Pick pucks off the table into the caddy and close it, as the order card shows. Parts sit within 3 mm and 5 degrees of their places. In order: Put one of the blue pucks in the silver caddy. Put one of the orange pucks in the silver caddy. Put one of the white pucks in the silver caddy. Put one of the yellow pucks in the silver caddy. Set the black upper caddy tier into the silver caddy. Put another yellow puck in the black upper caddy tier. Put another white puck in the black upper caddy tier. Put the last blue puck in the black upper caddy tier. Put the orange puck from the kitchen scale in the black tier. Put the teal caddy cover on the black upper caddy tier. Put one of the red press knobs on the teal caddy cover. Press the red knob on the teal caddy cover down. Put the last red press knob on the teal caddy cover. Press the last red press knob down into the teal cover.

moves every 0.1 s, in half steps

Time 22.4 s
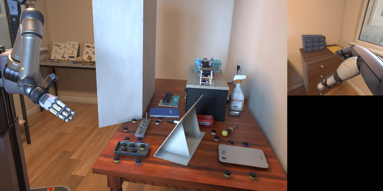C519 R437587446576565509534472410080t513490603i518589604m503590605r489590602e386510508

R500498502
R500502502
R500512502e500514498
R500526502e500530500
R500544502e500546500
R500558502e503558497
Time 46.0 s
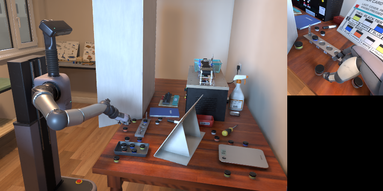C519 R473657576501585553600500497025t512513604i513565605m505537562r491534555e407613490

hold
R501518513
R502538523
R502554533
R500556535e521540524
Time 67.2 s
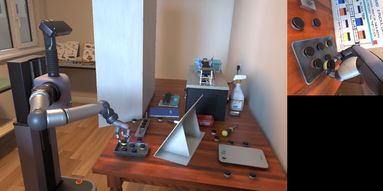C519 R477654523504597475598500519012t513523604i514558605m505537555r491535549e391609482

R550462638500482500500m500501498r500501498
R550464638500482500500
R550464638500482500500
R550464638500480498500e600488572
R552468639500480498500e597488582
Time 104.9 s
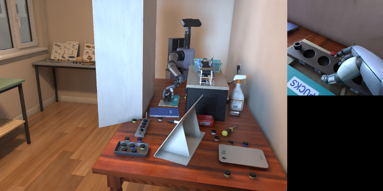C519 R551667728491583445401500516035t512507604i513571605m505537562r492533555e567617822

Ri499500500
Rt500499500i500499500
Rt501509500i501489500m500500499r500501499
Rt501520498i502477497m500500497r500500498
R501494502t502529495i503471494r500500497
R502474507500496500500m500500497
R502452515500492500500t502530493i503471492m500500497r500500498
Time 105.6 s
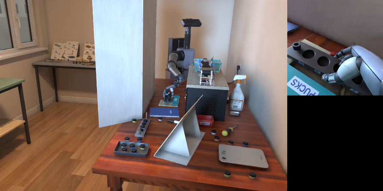C519 R551665728492583445401500515031t512508605i514569606m505537559r492533552e566617822

R503438538500484500500r500500498
R507438562500478500500m500500497r500500498
R512444585500470500500
R516450603500466500500t504530494i502472493m500500498r500500498
R517454613500462500500m500500498
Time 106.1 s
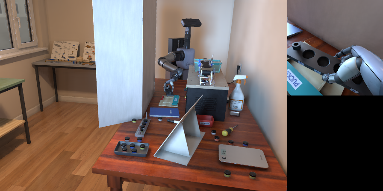C519 R553655740501583444400500498032t512508604i513568605m505537555r492534549e545611831

R520456620500460500500
R519460622500460500500m500501498r500501499
R521462625500458500500
R521464623500458500500
R521464623502458500500
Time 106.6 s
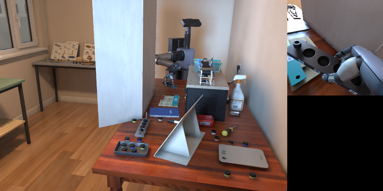C519 R557648763516582446404500472032t513508605i513568605m505538553r492534548e526607849

R521464623502460500500r500501499
R522464621502460500500
R521466616500460498500
R519468606500464498500
R515474582500470500500
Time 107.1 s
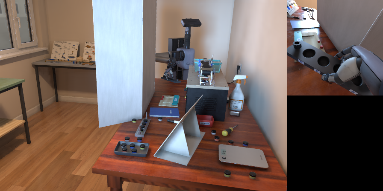C519 R561642785529583452414500449032t513508605i513568605m505538553r492535547e515607870

R510484552
hold
R504496509
hold
hold
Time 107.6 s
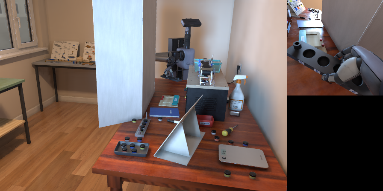C519 R562640790532583454418500443032t513508605i513568605m505538553r492535547e514607877

hold
B498500499
B490501496
B480502491
B469502487
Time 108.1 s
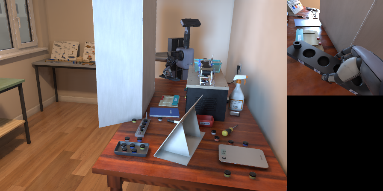C519 R558641795531583453417500445032t513508605i513568605m505538553r492535547e512607882

B459503482
B450504478
B443505475
B438506473
B434506471
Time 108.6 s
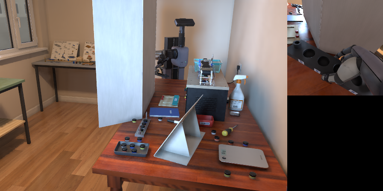C519 R537640828527583451412500452032t513508605i513568605m505538553r492535547e500607915

B431507469
B430507469
B431507469
B434506471
B438505473
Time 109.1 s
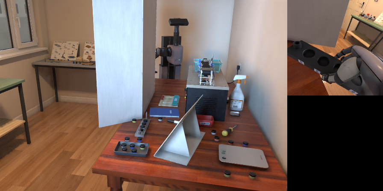C519 R515640871521583448407500462032t513508605i513568605m505538553r492535547e487607961

B444505476
B452504478
B461503482
Rt502531493r500501500 B470502487
B481502492
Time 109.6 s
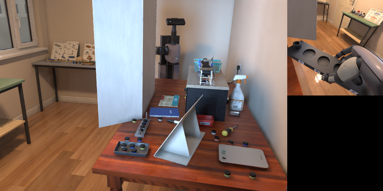C519 R504640897518583447405500468032t513508605i513568605m505538553r492536547e482607993

B492501496
B500494497
B504483495
B507470492
B509458488
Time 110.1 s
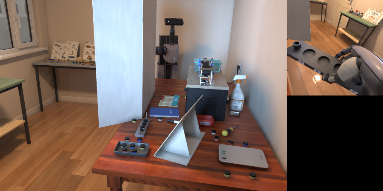C519 R494640897516583446404499470032t512508604i513568605m505538553r492536547e476607994

B511448485
B512441482
B513437481
B514436481
B514438482
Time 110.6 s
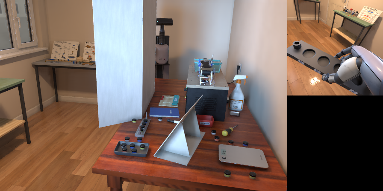C519 R455640891513583445403500477032t512508604i513568605m505538553r492536547e446607990

B512443483
B510451485
B508461488
B506472492
B503485496
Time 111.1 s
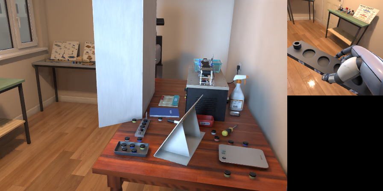C519 R430640889511583445402500481032t512508604i513568605m505538553r492536547e422607988

B502494499
B504495502
B507490505
B511483507
B515476509
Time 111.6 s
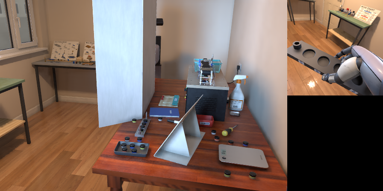C519 R427640884511583445402500480032t512508604i513568605m505538553r492536547e417607984

B518470512
B521465514
B524461516
B528456518
B530452519
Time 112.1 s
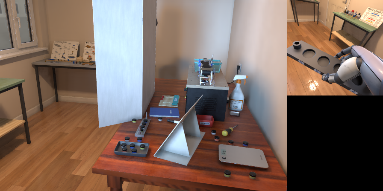C519 R414640865514583446403500474032t512508604i513568605m505538553r492536547e400607965

B533448521
B535445522
R502498499 B536442523
B538440524
B539438525
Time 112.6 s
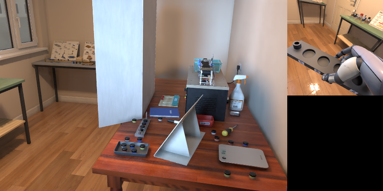C519 R396640835519583447406500466032t512508604i513568605m505538553r492536547e375607935

B540437526
B540437526
B541437526
B540437526
B539437525
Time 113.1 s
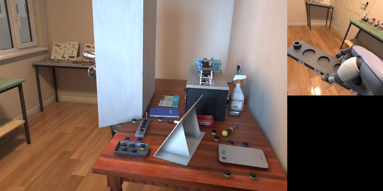C519 R380640799524583449410500457032t512508604i513568605m505538553r492536547e349607897

B538439524
B537441524
B536444523
B534448521
B531451520
